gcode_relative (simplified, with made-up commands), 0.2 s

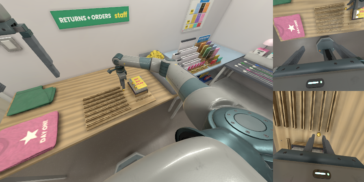R 698 -196 871, -1 0 -100, 100 -3 -1, 34. L 461 155 1279, 0 0 -100, 0 -100 0, 128. Base. Camera 126 -37 1463, 59 -31 -75, -46 -89 0

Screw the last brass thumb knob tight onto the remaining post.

T1 G91 G1 X-0.1 Y0.5 Z-8.1 A0.3 B0.1 C0.2 S33.9
